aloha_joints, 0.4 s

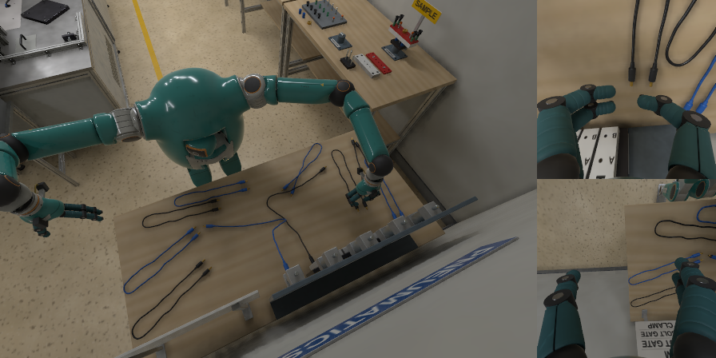R joints -12 99 58 108 110 -114 -64, 315 -465 255, 0 0 -100, 0 100 0, 126, tips 0 -75 146, 12 74 147, -12 74 147. L joints 92 84 -83 73 103 -72 -93, 557 484 71, 13 -3 -99, 20 98 0, 26, tips 0 22 130, 12 -21 131, -12 -21 131. Torso joints 447. Base. Camera 750 -23 974, -42 20 -88, 40 92 2
[1.602, 1.468, -1.446, 1.279, 1.805, -1.257, -1.621, 0.21, 0.000, 0.022, 0.130, 0.012, -0.021, 0.131, -0.012, -0.021, 0.131, -0.210, 1.734, 1.006, 1.891, 1.914, -1.983, -1.115, 1.00, 0.000, -0.075, 0.146, 0.012, 0.074, 0.147, -0.012, 0.074, 0.147, 0.447, 0.000, 0.000, 0.000]

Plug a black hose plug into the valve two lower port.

[1.550, 1.455, -1.447, 1.277, 1.799, -1.204, -1.625, 0.21, 0.000, 0.022, 0.130, 0.012, -0.022, 0.130, -0.012, -0.021, 0.131, -0.210, 1.735, 1.006, 1.891, 1.914, -1.983, -1.114, 1.00, 0.000, -0.075, 0.146, 0.012, 0.074, 0.147, -0.012, 0.074, 0.147, 0.447, 0.000, 0.000, 0.000]
